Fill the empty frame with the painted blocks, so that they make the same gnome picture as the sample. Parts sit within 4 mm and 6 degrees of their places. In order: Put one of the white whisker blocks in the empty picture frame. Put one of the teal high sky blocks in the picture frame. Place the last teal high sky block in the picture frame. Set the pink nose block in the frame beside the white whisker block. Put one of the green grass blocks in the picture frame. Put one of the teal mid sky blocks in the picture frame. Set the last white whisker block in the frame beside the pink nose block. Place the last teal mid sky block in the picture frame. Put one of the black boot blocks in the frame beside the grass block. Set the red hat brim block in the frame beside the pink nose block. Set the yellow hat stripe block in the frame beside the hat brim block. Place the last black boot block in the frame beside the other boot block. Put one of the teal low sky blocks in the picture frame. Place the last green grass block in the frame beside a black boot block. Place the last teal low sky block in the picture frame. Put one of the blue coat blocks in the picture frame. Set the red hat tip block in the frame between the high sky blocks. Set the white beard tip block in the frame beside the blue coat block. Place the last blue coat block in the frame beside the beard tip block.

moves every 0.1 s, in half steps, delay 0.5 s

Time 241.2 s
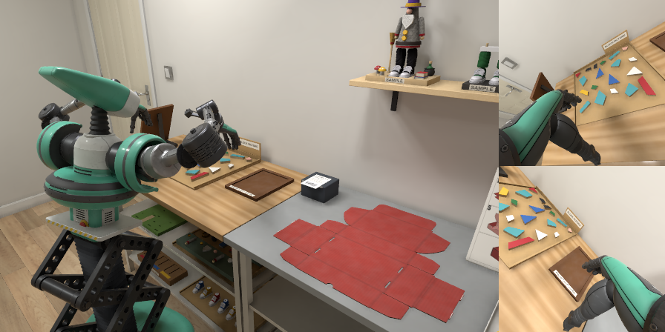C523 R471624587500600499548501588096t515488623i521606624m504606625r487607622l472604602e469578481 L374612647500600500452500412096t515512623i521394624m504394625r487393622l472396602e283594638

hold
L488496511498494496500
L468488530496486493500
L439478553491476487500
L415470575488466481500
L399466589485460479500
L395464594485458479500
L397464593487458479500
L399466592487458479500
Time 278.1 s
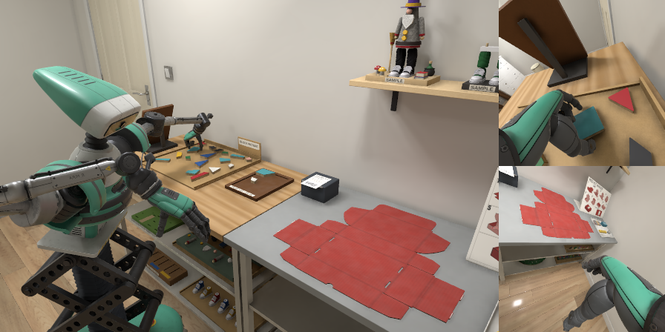C523 R455623444499600500600501495096t515488623i521606624m504606625r487607622l472604602e358578400 L419671736508598519592500461043t515493624i515413625m507456574r490460566l478461559e388610648

L500500500
L500502500
L500504500
L500504500
L500504500
hold
L500500500
hold
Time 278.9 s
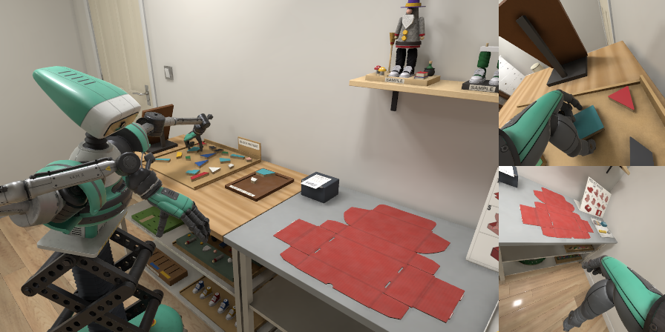C523 R455623444499600500600501495096t515488623i521606624m504606625r487607622l472604602e358578400 L419672735508598519592500461043t515493624i515413625m507456574r490460566l478461559e388610648

hold
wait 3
L498496501t501500501
L498494501
hold
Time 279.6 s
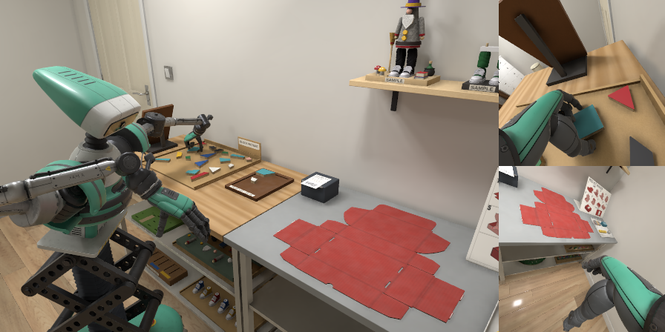C523 R455623444499600500600501495096t515488623i521606624m504606625r487607622l472604602e358578400 L419672735508598519592500461044t515493624i515413625m507456574r490460566l478461559e389610648

hold
Lt499500499
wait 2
Lt500497500i500505500
Lt500491500i500511500
Lt500488500i500512500
Lt500495500i500503500
Lt501492499i501506499m500500497r500500497l501500498
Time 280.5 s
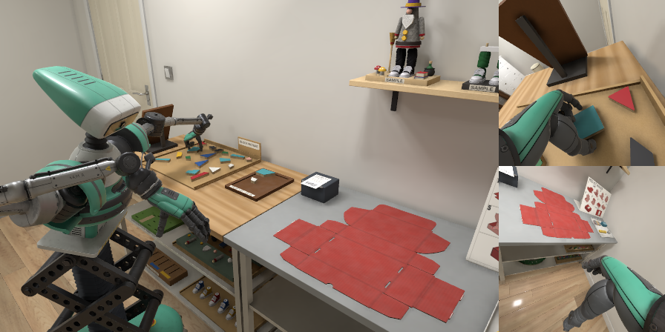C523 R455623444499600500600501495096t515488623i521606624m504606625r487607622l472604602e358578400 L418672736508598519592500461044t515493624i515413625m507456574r490460566l478461559e388610648

Lt501489499i501510499
L500490500m500500497r500500497l501499497
L500472500t500488499i501512499m500500497r500500497
L515464486498508501500i501512498m500500497r500500497l500500498
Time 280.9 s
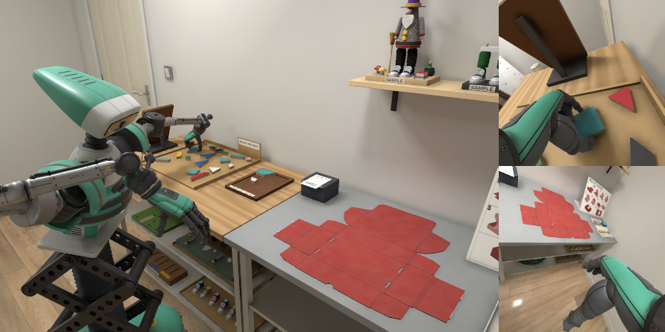C523 R455623444499600500600501495096t515488623i521606624m504606625r487607622l472604602e358578400 L418672736508598519592500461033t515487624i515421626m507456574r490460566l478461559e388610648

L541470461498522501500m500500497r500500497l500500498
L569480436500536500500m500500497r500500497l500500498
L586484418500546500500
L599486407497552499500m500500497r500499497l500499498
L604488405497554499500
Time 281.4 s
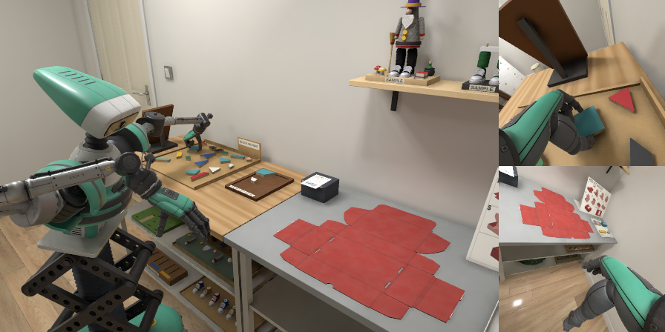C523 R455623444499600500600501495096t515488623i521606624m504606625r487607622l472604602e358578400 L419669736508598519592500461031t515485624i515422626m507456570r490460562l479460556e387608648

L604490405497554499500
L604494405499554498500m500499498r499499499l500499498
L602494406499552498500
L602494406498552501500
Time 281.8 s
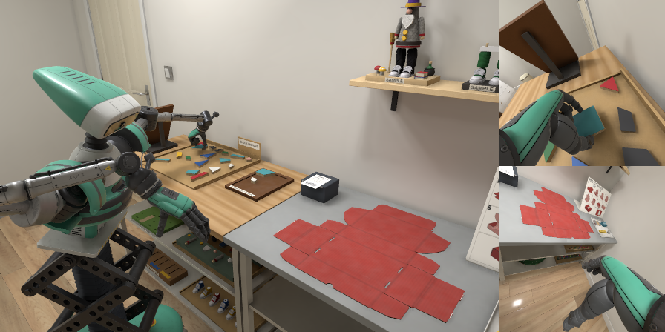C523 R455623444499600500600501495096t515488623i521606624m504606625r487607622l472604602e358578400 L430665724511598517581501442031t515485624i515422625m507456566r490460559l479460554e380602649

L602496406498552501500r500498499
L602498406497552499500
L602500406499552498500
L602500406499552498500
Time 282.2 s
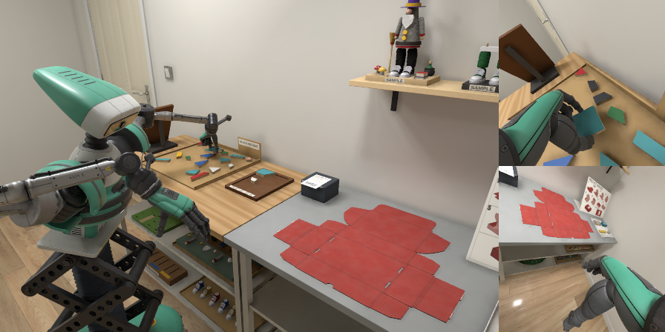C523 R455624444499600500600501495096t515488623i521606624m504606625r487607622l472604602e358578400 L451662705517598511555500416031t515485624i515422625m507456564r490459557l478459552e378599648

L604500405500550500500
L602500406500550500500
L602502406499550498500
L602504406497550499500e563536479
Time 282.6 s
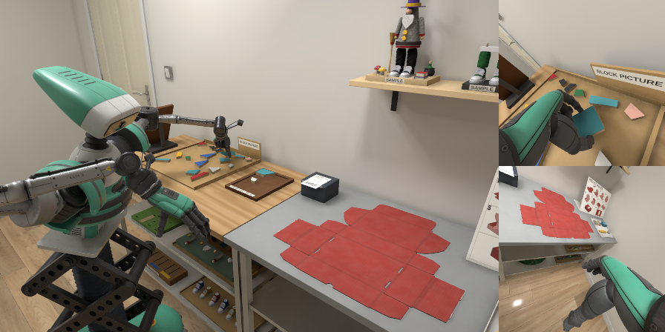C523 R455624444499600500600501495096t515488623i521606624m504606625r487607622l472604602e358578400 L474661683519598503517500401032t515485624i515422625m507455563r490457556l478458550e385605649

L604504405499550498500
L604506405500548500500
L599512407500546500500
L596512411499544498500
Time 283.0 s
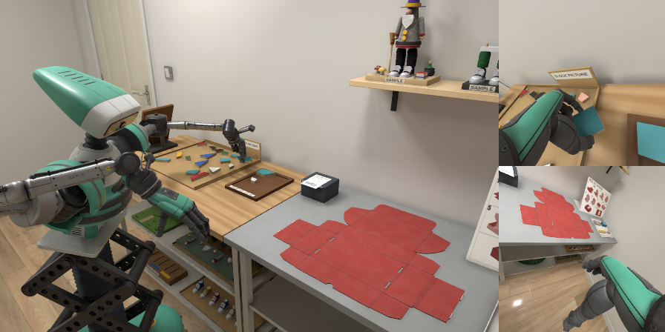C523 R455623444499600500600501495096t515488623i521606624m504606625r487607622l472604602e358578400 L492661666519598497485500401032t515485624i515422625m507455563r490457556l478458550e394612647

L579512426499536498500
L554510448499524498500
L528508472500514500500
L512502489
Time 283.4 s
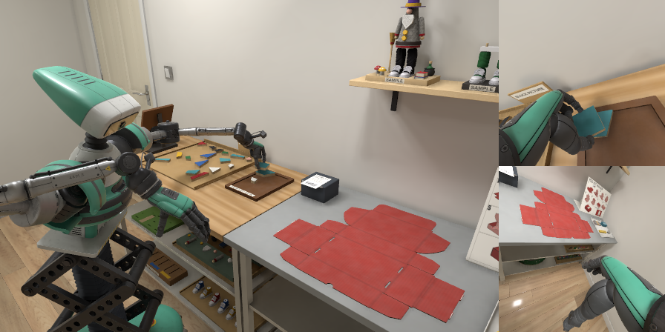C523 R455623444499600500600501495096t515488623i521606624m504606625r487607622l472604602e358578400 L513662646517598491453500412032t515485624i515422625m507455563r490457556l478458550e408619642

hold
hold
hold
L498500501t502487499
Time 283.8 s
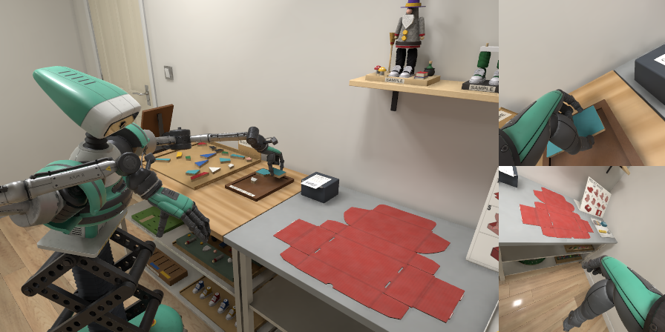C523 R455624444499600500600501495096t515488623i521606624m504606625r487607622l472604602e358578400 L529664631514598486432500427032t515485624i515422625m507455563r490457556l478458550e421625633

hold
L498500501
L498500501
hold
hold
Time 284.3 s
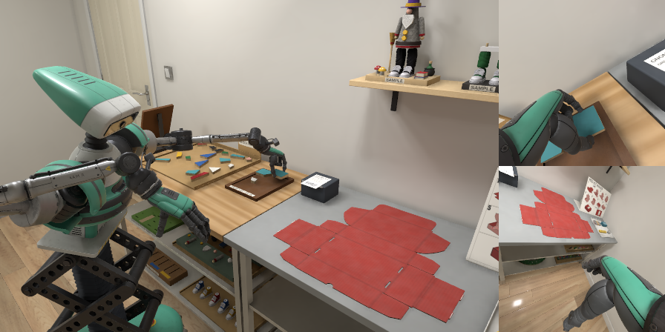C523 R455623444499600500600501495096t515488623i521606624m504606625r487607622l472604602e358578400 L531665630514598486430500429032t515485624i515422625m507455563r490457556l478458550e422625632

hold
L498502501499500498500
L499506503498502496500
L498508505497502495500t500488498
L500508504496502497500
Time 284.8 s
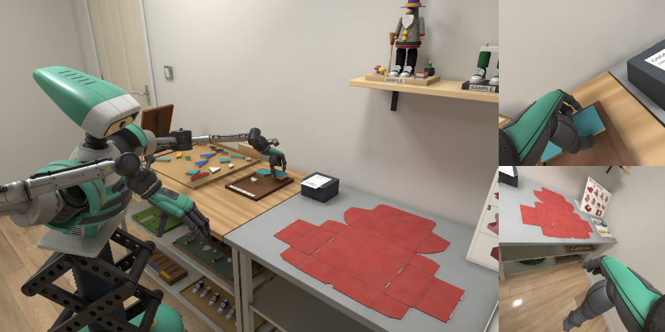C523 R455623444499600500600501495096t515488623i521606624m504606625r487607622l472604602e358578400 L531665630514598486430500429032t516485625i515422625m507455563r490457556l478458550e422625632

L499508503
L500508500
L500508500
L500508500
L500508500
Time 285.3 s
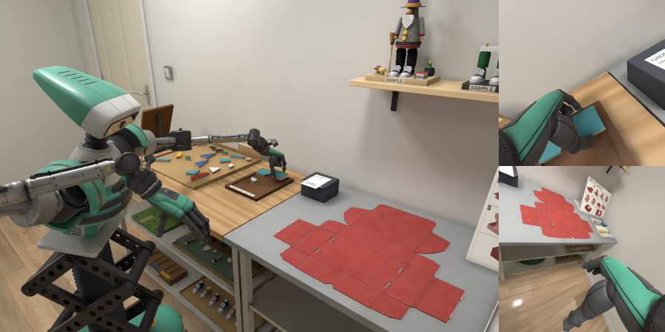C523 R455624444499600500600501495096t515488623i521606624m504606625r487607622l472604602e358578400 L530666630516597485429501429032t516485625i515422625m507455563r490457556l478458550e420625633

hold
L503502501
hold
hold
